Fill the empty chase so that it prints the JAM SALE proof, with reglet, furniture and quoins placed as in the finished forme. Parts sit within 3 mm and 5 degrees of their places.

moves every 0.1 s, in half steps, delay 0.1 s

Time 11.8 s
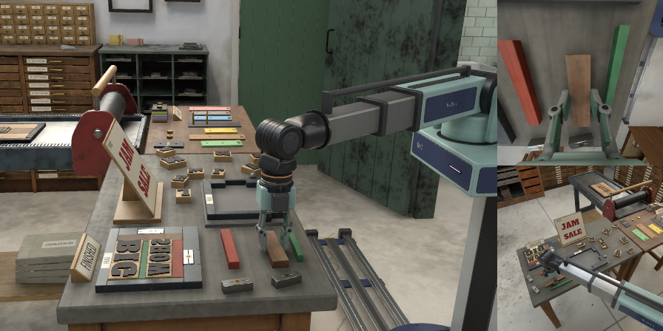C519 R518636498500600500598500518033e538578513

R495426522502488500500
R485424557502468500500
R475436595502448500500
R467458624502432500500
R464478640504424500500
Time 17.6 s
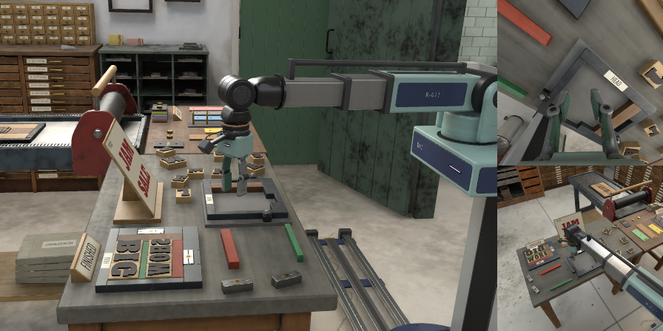C519 R496622538500600501421500561036e519566550

R496504354498416500500
R496508354498416498500
R496512358498420498500
R497516372500428500500
R498520394500440500500
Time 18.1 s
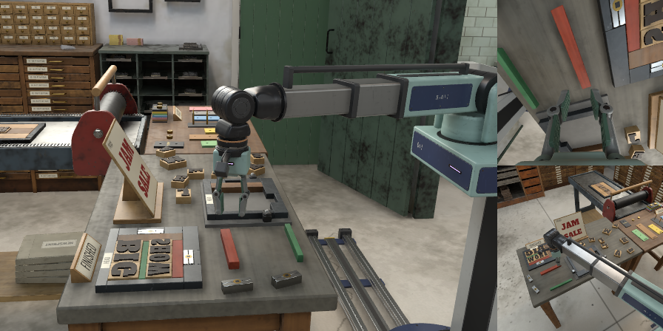C519 R495623510500600500401500510036e516567525

R498522424500458500500
R499522452498472500500
R499516474
hold
hold
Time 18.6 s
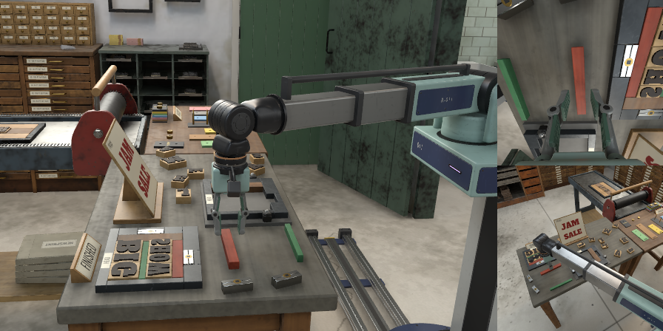C519 R494627497500600500401500485036e515570511

hold
R500500500500500500500
hold
R500502500
R500514500
R500530500
R500542500
R500548500
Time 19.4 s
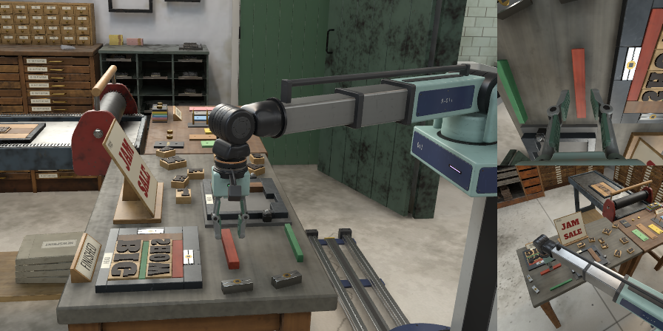C519 R494630497500600500401500485036e515572511

R500538500
R500524500
hold
hold
hold
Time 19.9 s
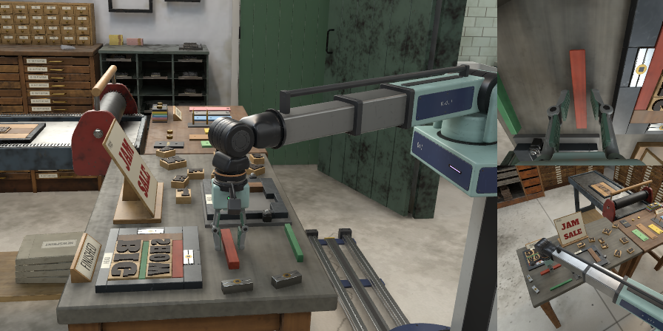C519 R494636497500600500401500485036e515578511

R500500500500500500474
hold
hold
hold
hold
hold
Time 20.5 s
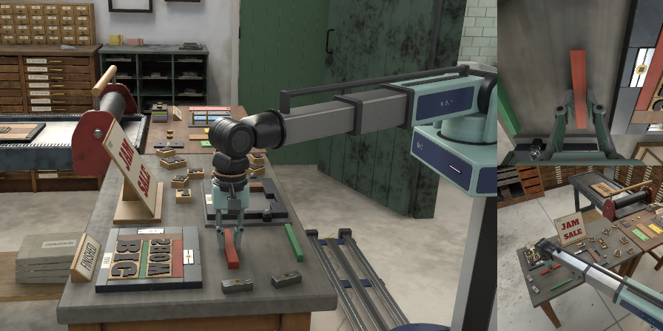C519 R494636497500600500401500485020e515578511

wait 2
R500486500
R500470502
R502446506
R505430516
R516426545
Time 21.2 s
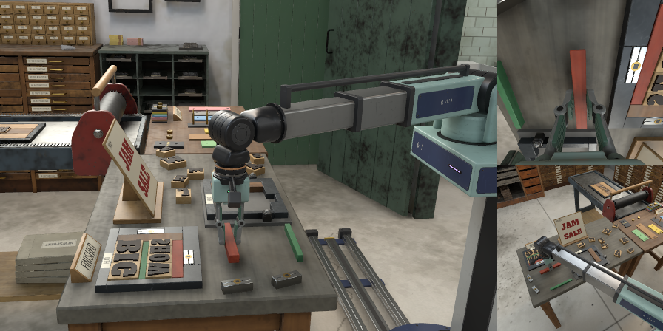C519 R495631497500600500401500485020e515575511

R526434578498500500500
R534454606
R539472622496502500500
R541488628496502500500
R541496630496502500500
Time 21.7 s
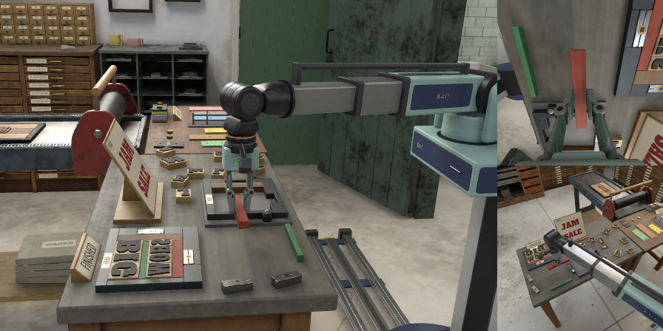C519 R500621514500600498401500485020e521565525

R541500632496502500500
R541502632
R541504632498502498500
R541508628498502498500
R538512614498502498500
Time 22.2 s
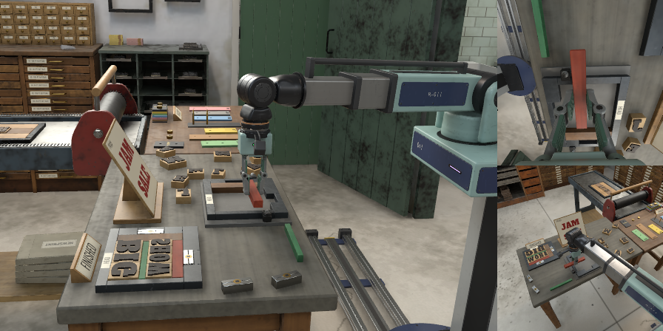C519 R508621540500600495401500486020e530565549

R531516596498502500500
R522516567
R514518545
R509516525
R503512512
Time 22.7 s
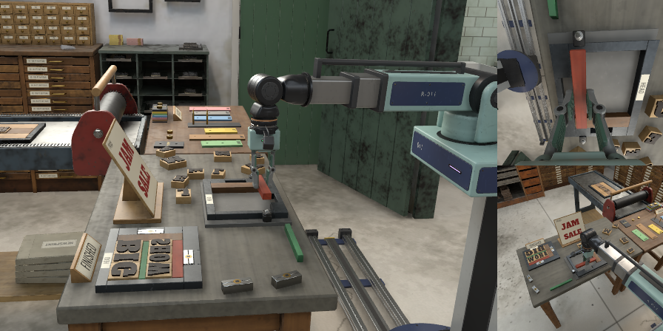C519 R513624555501600494401500487020e536567566

R502508504
hold
hold
hold
hold
R500514500
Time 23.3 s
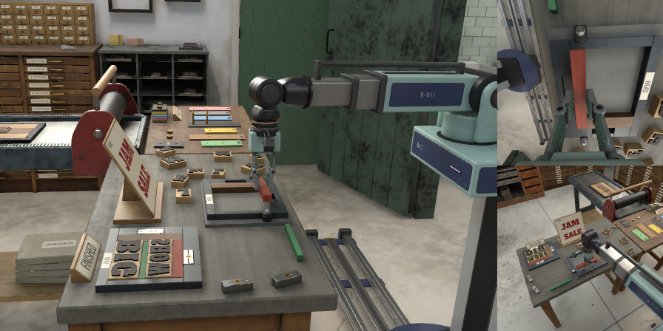C519 R513625556501600494401500487020e537569567

R500528500
R500530502
R500522504
R502516502506500500500
R502518500512500501500
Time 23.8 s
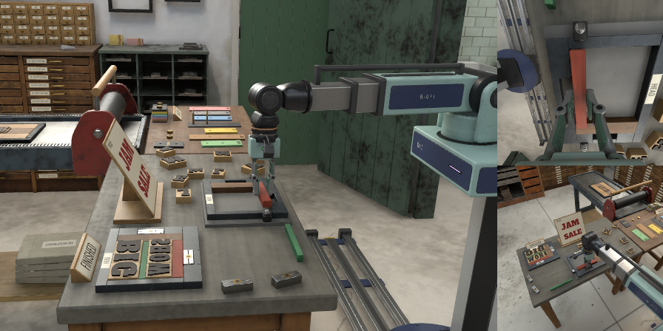C519 R513629557501600494401500487020e537572567

R506520498
R508522498
R508516500
R504512500
hold
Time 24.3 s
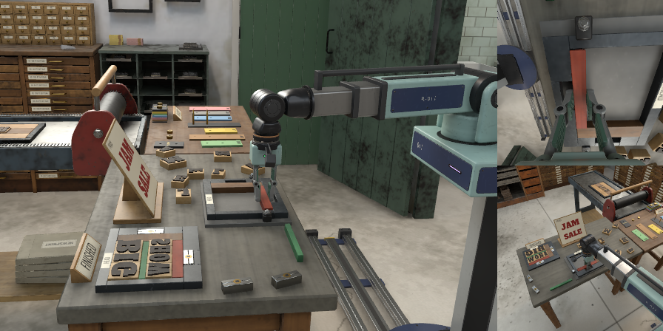C519 R514633557500600500401500488020e538575565

hold
hold
R502500500500500500510
R502500500500500500507
hold
hold
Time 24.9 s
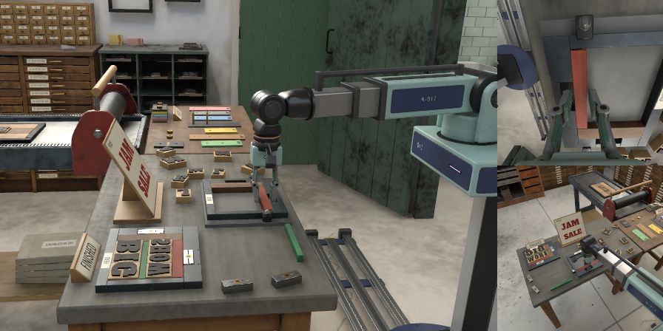C519 R515633557500600500401500488029e538576565

hold
hold
R500486500
R496472500500502500507
R483456509500516500500
R463448522500532500520
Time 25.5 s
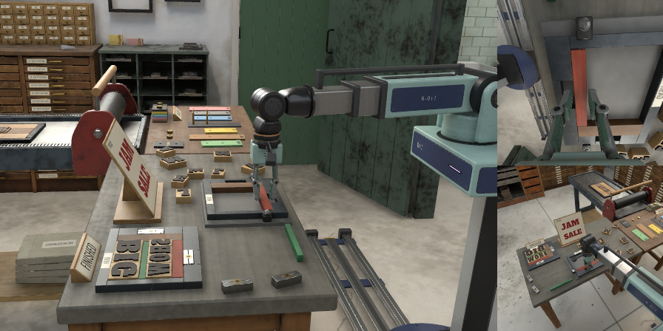C519 R514631557500600500401500488027e538574565

R436452541500560500500
R409464555500582500519
R392478564500598500500
R384490570500606500504
R382496572502608500500
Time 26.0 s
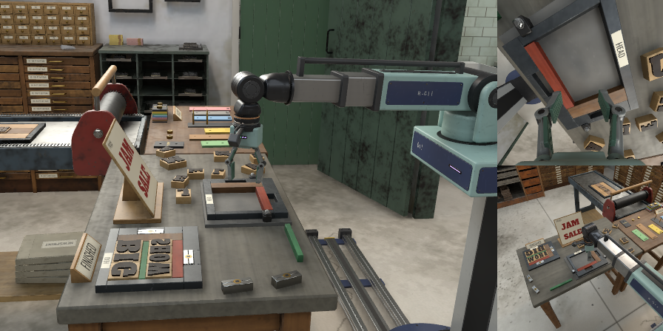C519 R500623565500600500406500533062e526568570

R382498572502610500500
R382500572502610500500
R382502572500610500500
R382506572500608500500
R384510572500606500500
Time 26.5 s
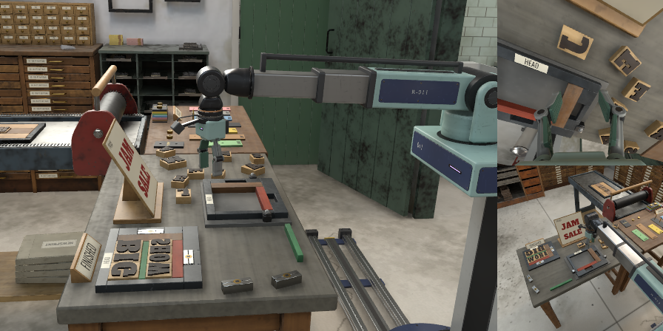C519 R477623579500600500453500588062e504567581

R396512562500596500500
R413514553502580502500
R438516539502558502500
R459516526502540502500
R477512515500522500500
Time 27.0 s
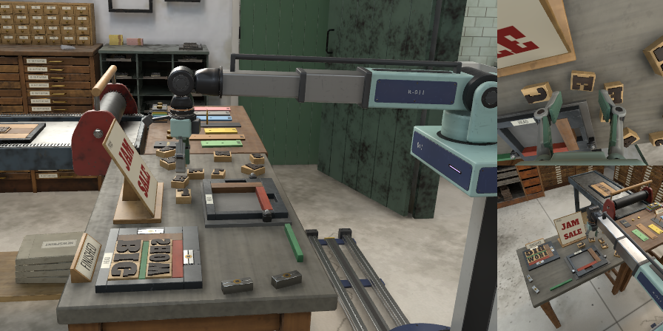C519 R459626590500600500508500600062e485569591

hold
hold
R500500500
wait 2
R502512498500504500500
R504524498500508500500
R504534498500508500500
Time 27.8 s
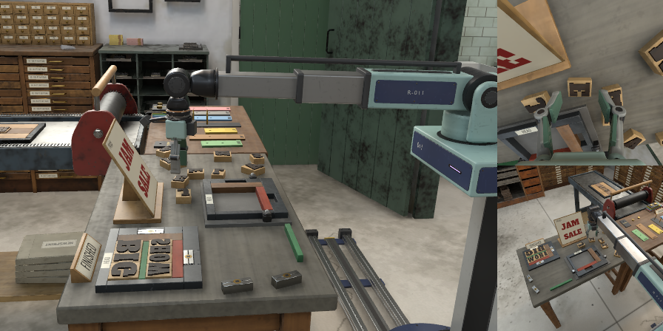C519 R457627591500600500515500599062e482570593

R504536498
R502530500
hold
R500508500
hold
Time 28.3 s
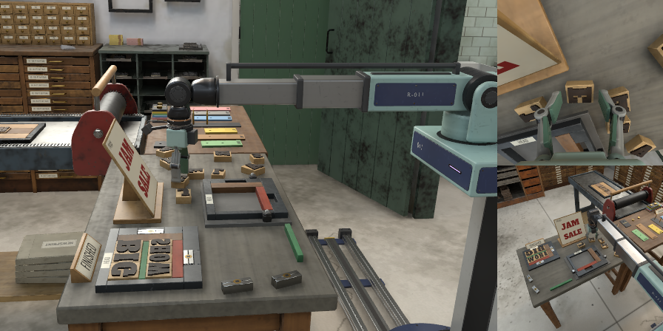C519 R458633591500600500518500598062e482576593

R500502500500500500474
hold
hold
hold
hold
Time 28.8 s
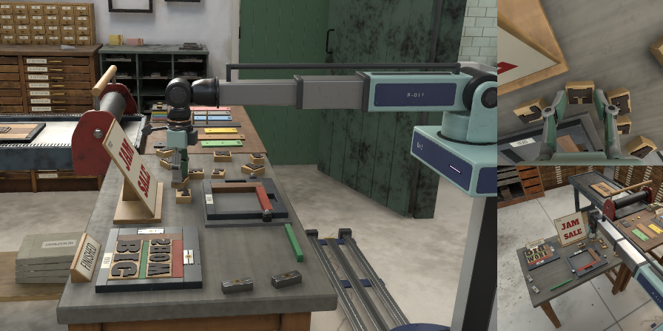C519 R458633591500600500518500598047e482576593

hold
R500486500
R500468498500502500500
R506442494500506500500
R517424485500512500500
R540424460500530500500
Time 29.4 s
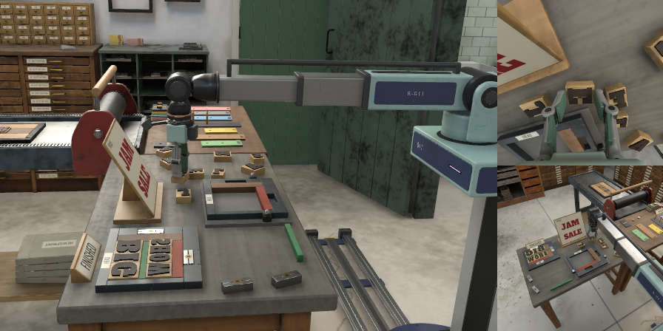C519 R458628591500600500520500598047e483573592

R568436432500548500500
R589458409500564500500
R602478399500574500500
R606490396500578500500
R608498394500580500500
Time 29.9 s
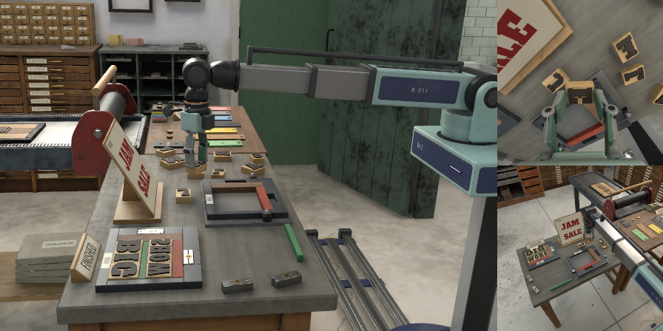C519 R472618576500600500553500585047e495563582

R608500394500580500500
R608502394498580500500
R606506394498580500500
R604510396498578500500
R593514407500570500500
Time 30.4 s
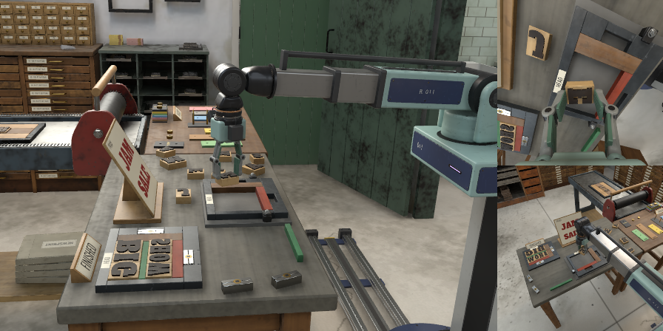C519 R493618556500600500589500546047e515563564

R578518422500558500500
R557520445498542500500
R536520464498528498500
R519516481
R509512490
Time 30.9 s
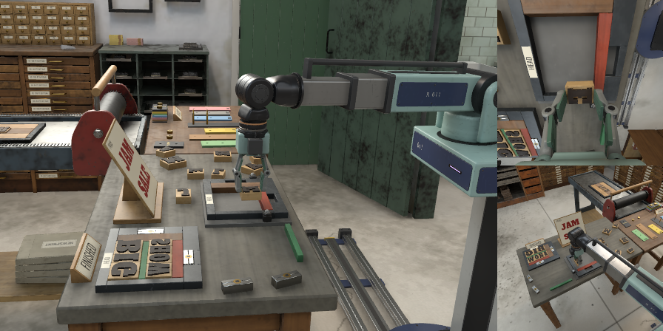C519 R506622543500600500599500514047e529566552

R504508496500502500500
R502504498
hold
hold
hold
R500518500
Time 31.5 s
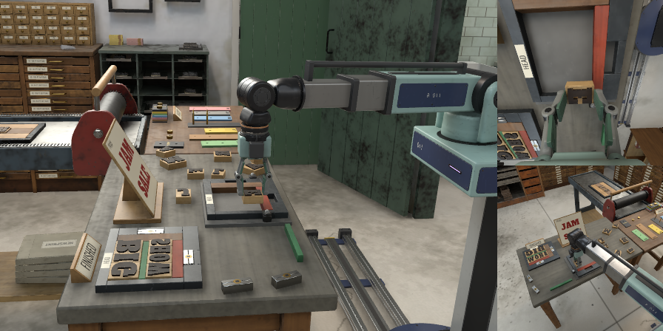C519 R507623542500600500599500512047e530567551

R500536500
R502542498
R506536498
R506524496
R504516496
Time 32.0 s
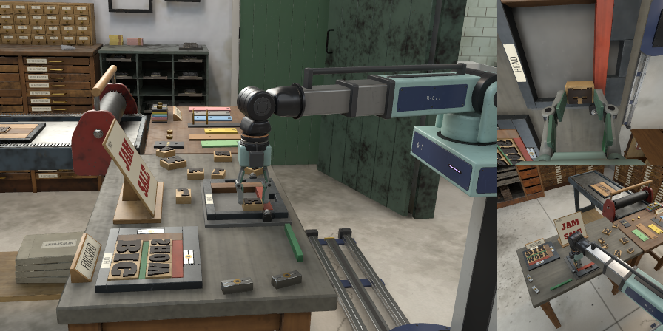C519 R507629542500600500599500512047e530572551

R502512496
hold
hold
hold
hold
R500502500500500500510
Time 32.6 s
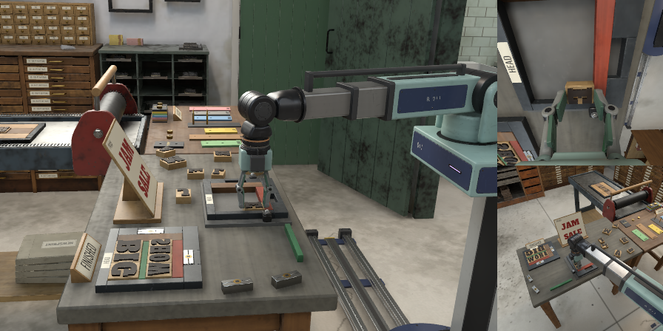C519 R508631541500600500599500513047e531574551

R500502500500500500506
hold
R500500500
hold
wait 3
R500486502
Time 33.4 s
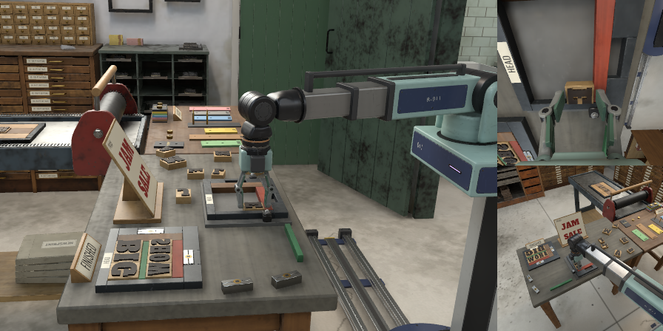C519 R508631541500600500599500513053e531574551

R498472508500496500503
R490462528500484500500
R481460553500468500506
R467466582500450500500
R460474606500438500503
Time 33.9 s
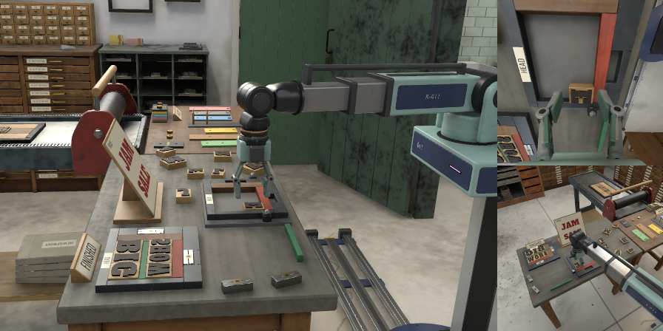C519 R506626546500600500598500522059e530570554

R455486622500430500500
R453494630500426500500
R451498631500424500500
R451500631502422500500
R451500631502422500500
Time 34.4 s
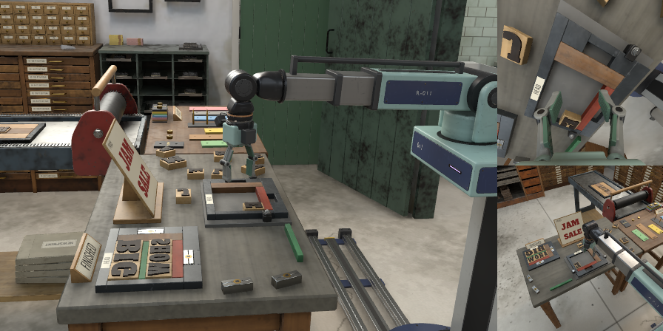C519 R497623570500600499577500564062e522567573

R453502630502422500500
R453504630500422500500
R453508628500424500500
R458512614500432500500
R465514596502444500500
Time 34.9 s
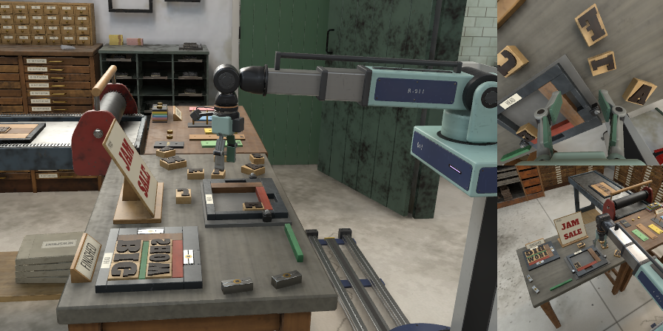C519 R488624595500600499535500594062e513567594

R474516569502458500500
R483516547502472502500
R491512526
hold
R498502504500498500500
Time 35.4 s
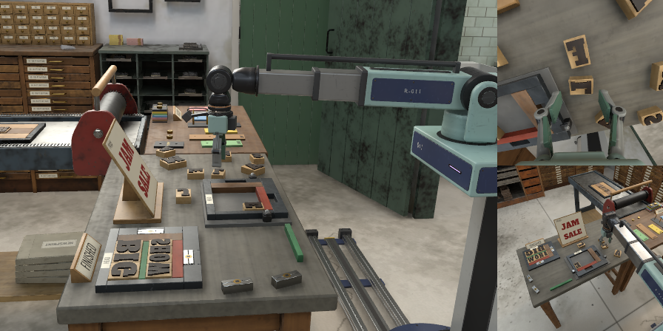C519 R483627607500600500511500599062e508570606

hold
hold
hold
R500512500
R500524500
R500536500
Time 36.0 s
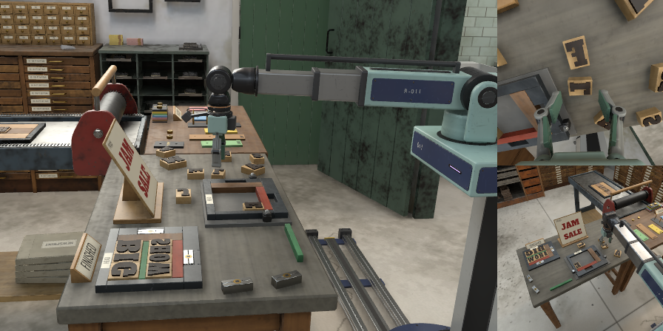C519 R483627607500600500511500599062e508570606

R500536500
R500528500
R500518500
hold
hold
